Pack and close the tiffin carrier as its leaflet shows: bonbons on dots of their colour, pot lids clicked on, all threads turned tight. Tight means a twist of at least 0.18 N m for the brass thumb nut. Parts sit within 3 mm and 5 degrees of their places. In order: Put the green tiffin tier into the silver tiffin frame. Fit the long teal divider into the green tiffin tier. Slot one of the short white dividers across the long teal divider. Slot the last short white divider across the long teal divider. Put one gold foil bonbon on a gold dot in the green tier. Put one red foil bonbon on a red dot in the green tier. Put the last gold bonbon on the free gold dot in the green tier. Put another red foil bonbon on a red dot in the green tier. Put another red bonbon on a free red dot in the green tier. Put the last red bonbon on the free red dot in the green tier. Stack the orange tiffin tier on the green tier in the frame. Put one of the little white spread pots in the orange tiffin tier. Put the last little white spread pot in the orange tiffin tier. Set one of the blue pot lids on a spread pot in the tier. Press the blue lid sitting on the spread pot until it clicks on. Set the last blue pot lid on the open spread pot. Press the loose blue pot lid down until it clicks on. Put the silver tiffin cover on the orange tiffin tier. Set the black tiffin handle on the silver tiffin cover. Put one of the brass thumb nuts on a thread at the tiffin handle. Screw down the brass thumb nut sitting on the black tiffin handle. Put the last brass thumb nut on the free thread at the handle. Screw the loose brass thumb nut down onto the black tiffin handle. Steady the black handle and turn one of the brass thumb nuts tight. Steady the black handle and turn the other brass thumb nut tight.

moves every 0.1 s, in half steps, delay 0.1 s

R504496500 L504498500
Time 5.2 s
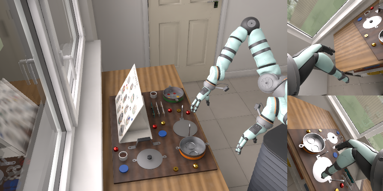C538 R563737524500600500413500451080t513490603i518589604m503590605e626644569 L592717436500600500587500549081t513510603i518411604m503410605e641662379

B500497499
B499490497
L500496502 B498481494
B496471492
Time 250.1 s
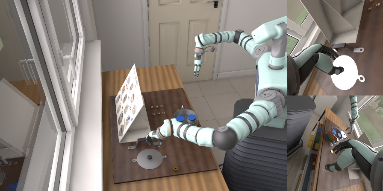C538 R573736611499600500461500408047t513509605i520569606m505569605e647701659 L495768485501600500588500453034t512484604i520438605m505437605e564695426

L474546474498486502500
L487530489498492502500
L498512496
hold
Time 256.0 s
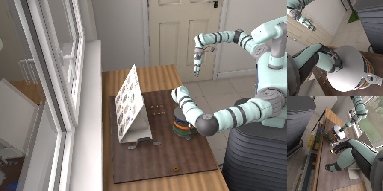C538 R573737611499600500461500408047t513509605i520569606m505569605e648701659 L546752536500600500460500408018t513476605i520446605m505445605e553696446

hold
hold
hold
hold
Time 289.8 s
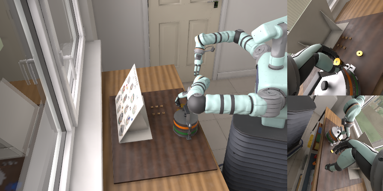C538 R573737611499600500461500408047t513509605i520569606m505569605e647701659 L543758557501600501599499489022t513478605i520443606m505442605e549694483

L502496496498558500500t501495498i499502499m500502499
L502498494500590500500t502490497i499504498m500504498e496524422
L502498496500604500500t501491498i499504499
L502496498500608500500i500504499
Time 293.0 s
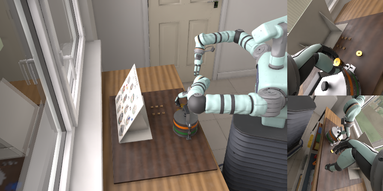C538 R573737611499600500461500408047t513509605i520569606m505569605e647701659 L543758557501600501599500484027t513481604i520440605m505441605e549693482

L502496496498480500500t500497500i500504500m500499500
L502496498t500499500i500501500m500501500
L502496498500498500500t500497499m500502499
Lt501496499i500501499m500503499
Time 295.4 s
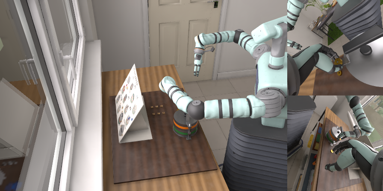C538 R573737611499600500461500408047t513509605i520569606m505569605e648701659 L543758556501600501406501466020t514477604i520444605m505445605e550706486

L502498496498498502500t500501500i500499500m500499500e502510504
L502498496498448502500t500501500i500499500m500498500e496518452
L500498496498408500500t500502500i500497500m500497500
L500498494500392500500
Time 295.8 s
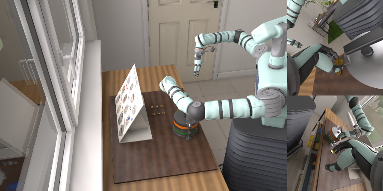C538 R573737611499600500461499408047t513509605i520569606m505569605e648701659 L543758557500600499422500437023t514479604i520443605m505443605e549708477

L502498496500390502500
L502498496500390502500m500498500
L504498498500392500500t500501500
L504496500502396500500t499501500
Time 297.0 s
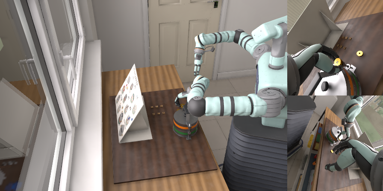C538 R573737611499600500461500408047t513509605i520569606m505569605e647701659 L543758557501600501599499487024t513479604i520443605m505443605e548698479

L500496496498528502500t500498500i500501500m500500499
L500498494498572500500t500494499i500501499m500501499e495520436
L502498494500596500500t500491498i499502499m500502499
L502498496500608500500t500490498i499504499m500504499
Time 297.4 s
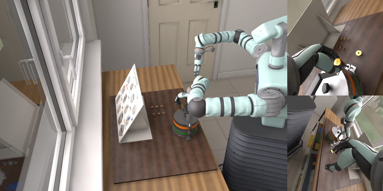C538 R573737611499600500461500408047t513509605i520569606m505569605e647701659 L543758556500600500592500462021t513478604i520445605m505445604e548698478

L502496498500610500500t500492498i499505499
L502498498500608500500i499506499
L502498498500606498500
L500496498502602498500t500494499
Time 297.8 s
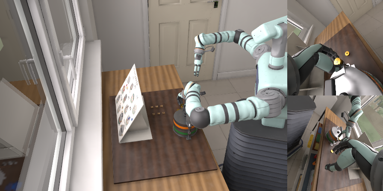C538 R573737611499600500461500408047t513509605i520569606m505569605e648701659 L543758556500600498526498404019t513476604i520444605m505445605e549699462

L498496498502602500500
L500496498502604500500
L502496498502608498500
L502496498502610496500
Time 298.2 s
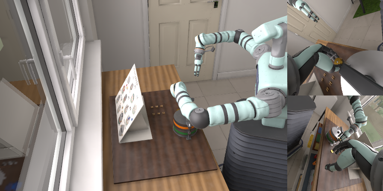C538 R573736611499600500461500408047t513509605i520569606m505569605e648701659 L543758556499600499460499408019t514476604i519444606m505445605e549703465

L502496498500608498500
L502496498500592500500
L502496498500570500500
L502496498500542502500
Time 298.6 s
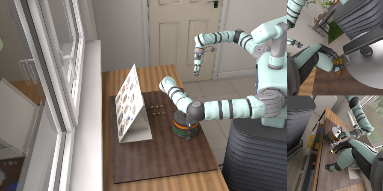C538 R573737611499600500461500408047t513509605i520569606m505569605e647701659 L543758557501600500407501464019t514476604i519444606m505445605e550707485

hold
Lt498496499i500505499m500502500
hold
Lt499497499i500504499
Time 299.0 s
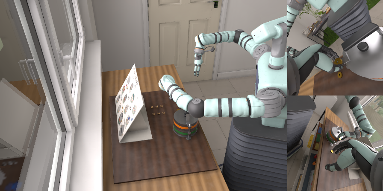C538 R573736611499600500461500408047t513509605i520569606m505569605e647701659 L543758557500600500404500471020t513477604i520444606m505445605e550707487

L502498496t500498499i500502499m500501499
L504498496500498500500t501500500i499500500m500500499
L504498496500464500500t501501500i499498500m500499500
L502498496500418500500t501501500m500498500e492500424
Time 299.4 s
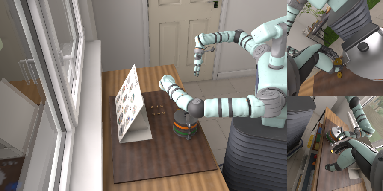C538 R573737611499600500461500408047t513509605i520569606m505569605e648701659 L543758557500600500406500466021t513478604i520444605m505445605e550707487

L502498496500396500500t501502500i500497500m500497500
L502496496502390500500t501502500i500497500m500496500
L502496496502390500500t500502500
L502498498500390500500
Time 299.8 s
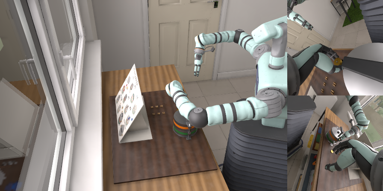C538 R573736611499600500461500408047t513509605i520569606m505569605e648701659 L543758556500600499456499410026t514480604i519441606m505441605e549705469

L504498500502396500500t499501500
L506496500502402500500i501499500e499476492
L504496498502402500500e500516506
L500496500502396502500i501500500
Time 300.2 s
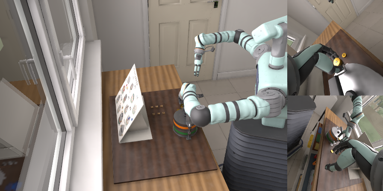C538 R573737611499600500461500408047t513509605i520569606m505569605e648701659 L544759556501600498531498405028t513481604i520440606m505440605e549697462

L500496500502390502500
L500496500500388502500
L500496500500388502500t499495500i500506500m500504500
L500496500498390502500e504472602
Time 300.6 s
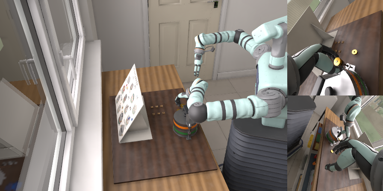C538 R573736611499600500461500408047t513509605i520569606m505569605e647701659 L543758556501600500591499458028t513481604i520440606m505440605e548700472

L502496498498428502500i500506500m500504500
L502496498498496502500t500499500i500501500m500499500
L502498496498552500500t501496499i499502499m500501499
L500498494500588500500t501493498i499503499m500503499
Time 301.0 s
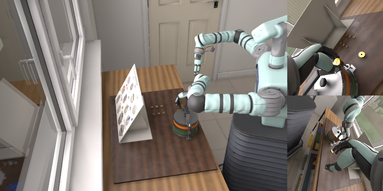C538 R573737611499600500461499408047t513509605i520569606m505569605e647701659 L543758557500600500599500487021t512478605i520445606m505443605e549696484

L500496494500604500500t500492498i499504499
L500496496500608500500
L500498498500608500500t498492498i499507498m500504499
L500498496500608500500
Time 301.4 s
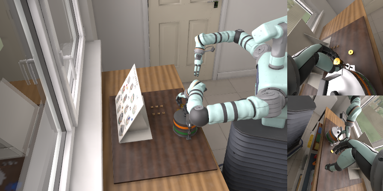C538 R573736611499600500461500408047t513509605i520569606m505569605e648701659 L544759556500600499562499422020t514476604i520445606m505444605e549701467

L500496496502604498500
L498496496502602498500
L498496498502604500500
L498496498502606500500
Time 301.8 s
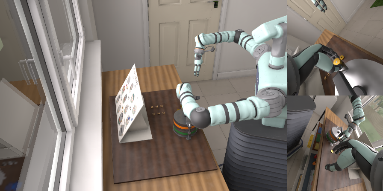C538 R573737611499600500461500408047t513509605i520569606m505569605e648701659 L543759556500600498489498401019t513476604i520445605m505444605e549700462

L500496500502608498500
L500496500502610498500
L500494500502604498500
L502494500502584498500
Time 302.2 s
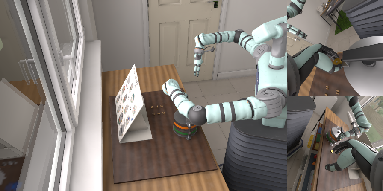C538 R573737611499600500461500408047t513509605i520569606m505569605e647701659 L543759556500600500416500446019t513476604i520446605m505444605e550707479

L502496500500548500500t499495499i500503499m500503499
L502496500500496500500t500499500i500501500m500501500
L504494500500450500500t500501500i500499500m500499500
L502496498500416500500t500501500i500498500m500498500e495496426
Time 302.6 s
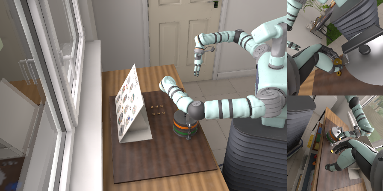C538 R573737611499600500461500408047t513509605i520569606m505569605e648701659 L543758556500600499414500448021t513478605i520445605m505444605e550707480

L502496498500400500500t500501500i500497500m500497500
L502498498502394500500t500502500i500497500m500497500
L500498498502392502500
L502496498502396500500m500499500
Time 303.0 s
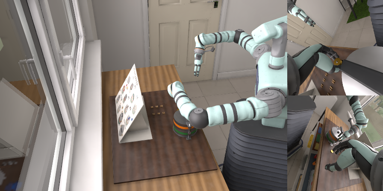C538 R573736611499600500461500408047t513509605i520569606m505569605e648701659 L543759556499600499476498403026t513480604i520442605m505441605e549702464

L504496498502402500500t500501500i500498500
L504496498500404500500t500501500e500498498
L502496500502402500500
L498496500502396502500t500501500
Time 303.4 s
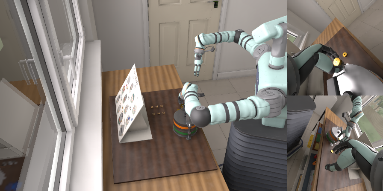C538 R573737611499600500461500408047t513509605i520569606m505569605e647701659 L544759556501600499547499412028t513480604i520440605m505440605e549699463

L498496500500392502500
L500496500500390502500t500501500
L500496500500392502500t500498500i500502500m500502500
L500496498498410502500t500495500i500505500m500505500
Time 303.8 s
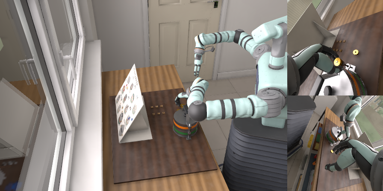C538 R573736611499600500461500408047t513509605i520569606m505569605e647701659 L543758556501600501593499464028t513481604i520440605m505440605e548699473

L502496498498432502500
L502496496498460500500t500498500i500503500m500502500
Lt500497499
Lt501493498i499503499m500503499
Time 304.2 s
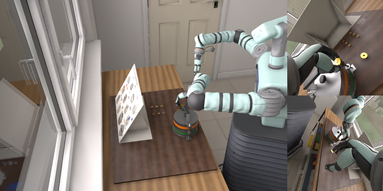C538 R573737611499600500461500408047t513509605i520569606m505569605e647701659 L543758556500600500600500506022t512478605i521444606m505443605e549695487

Lt501492498i499504499
Lt501491498i499506498m500505498
hold
L500498498500510500500t501493499i499505499m500504499
L502498498500534500500i499504499m500503499
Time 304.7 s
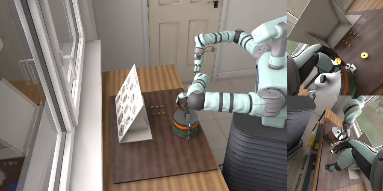C538 R573737611499600500461500408047t513509605i520569606m505569605e647701659 L543758556500600500600500506019t513476604i520444605m506445605e549695487

L502496498500562500500t500494499m500502500
L502498498502586500500e496526422
L502498498502602500500
L502498498500608500500t500495498i500503499
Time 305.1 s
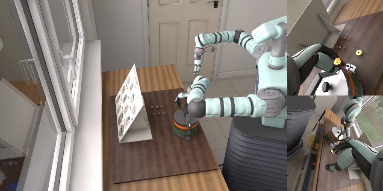C538 R573737611499600500461500408047t513509605i520569606m505569605e647701659 L543758556501600500593499464019t513476604i520444605m505444605e548700476

L502498498500608500500t501495499
L504498498502606498500
L502498498502604498500
L500498498502602500500
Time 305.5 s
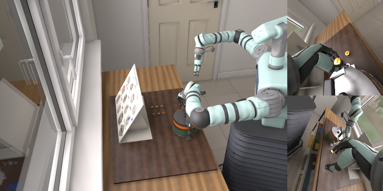C538 R573737611499600500461500408047t513509605i520569606m505569605e648701659 L543758556500600499529499404019t513476604i521444605m505444605e549699462

L502498498502604500500t500496499m500503499
L502498498502606500500
L504496498502608500500
L504496498500610500500
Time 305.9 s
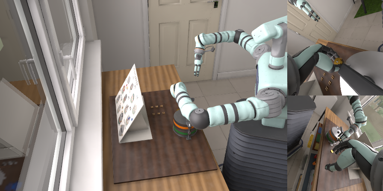C538 R573736611499600500461500408047t513509605i520569606m505569605e648701659 L543758556500600499462499407019t513476604i521444605m505444605e549704466

L504496500500604500500
L504496498500584500500
L504496498500560500500t500497499i499502500m500502499
L502498498500532502500t500499500i499500500m500500499
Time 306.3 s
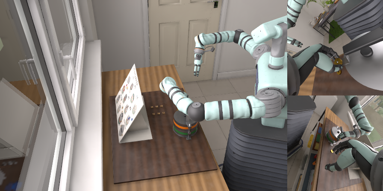C538 R573737611499600500461500408047t513509605i520569606m505569605e648701659 L543758556501600500407501462020t513477604i521445605m505444605e550707486

L500498498500496502500t499500500i500499500m500499500
L500498498498446502500t499501500i501498500m500498501
L500498496498406500500t499502500i501497500m500497501e492496416
L502498496500392500500t500502500i500497500m500496500
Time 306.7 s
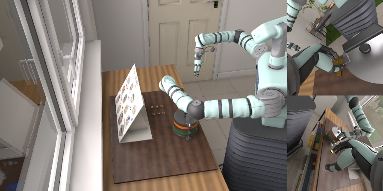C538 R573737611499600500461500408047t513509605i520569606m505569605e648701659 L543758557500600500411500454022t513478605i520443605m505443605e550708482

L502496496502390502500t500502500i500499500
L502496496502388502500t500502500i499499500
L502496498502390500500t500502500
L504496500502398500500
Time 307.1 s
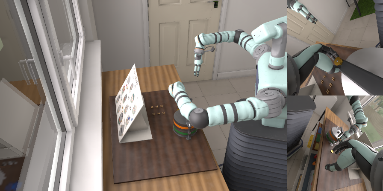C538 R573736611499600500461500408047t513509605i520569606m505569605e648701659 L542759556499600498474498403027t513480605i521441605m505440605e549702465

L506498500502404500500e500496496
L504498500502400500500
L500496500502392500500
L498494498502390502500
